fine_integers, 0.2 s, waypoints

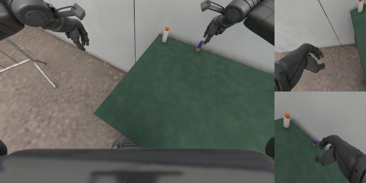R 592 -357 969, 5 -3 -100, 91 -40 5, 34, tips 15 23 124, 24 72 125, 6 72 125, -10 40 66, -21 39 59. L 495 235 1004, 0 0 -100, -100 1 0, 20, tips 15 -29 124, 24 -64 125, 6 -65 125, -10 -40 66, -22 -39 59. Base. Head 0 57. Camera 101 0 1315, 47 0 -88, 0 -100 0
59177,-35676,96857,25920,16919,378,3387,1501,2273,12397,2400,7161,12515,628,7159,12550,-1017,4007,6595,-2143,3877,5914,49521,23500,100377,22132,-22259,62,2031,1515,-2916,12448,2398,-6420,12539,595,-6473,12499,-1013,-3996,6599,-2160,-3907,5921,0,0,0,-2,10007

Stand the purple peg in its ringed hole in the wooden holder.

62007,-37219,95723,26210,16146,496,3405,1515,2251,12399,2397,7167,12513,624,7165,12546,-1023,3997,6595,-2111,3881,5913,49523,23522,100374,22130,-22255,64,2017,1509,-2941,12443,2412,-6458,12545,601,-6505,12562,-1030,-4010,6564,-2137,-3904,5909,2,4,0,-6,10006
